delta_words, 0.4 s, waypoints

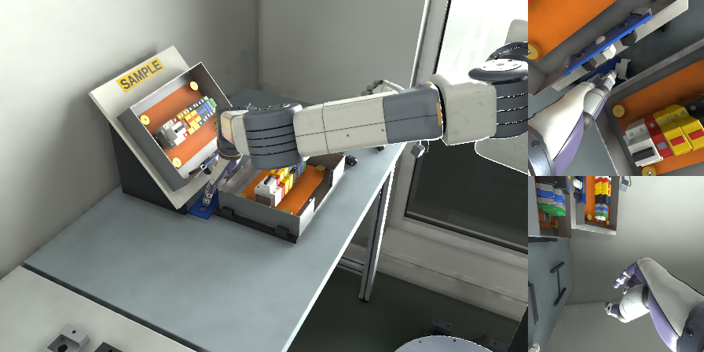R 272 646 1233, -33 37 87, -89 -43 -16, 17, tips 15 24 124, 15 69 126, 7 43 74, -10 41 66, -22 39 59. L -48 784 1009, 50 86 -12, 78 -51 -36, 30, tips 56 -104 74, 27 -144 96, 5 -153 102, -18 -145 98, -39 -121 88. Base. Camera 837, 0 59 81, 100 0 0

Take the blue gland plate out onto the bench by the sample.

R right 0 close 1t500500500i500500500m500500500l500500500 L right 3 down 2 away 9 tipaway 0t500500500i500500500m500500500r500500501l500498497 B500500500
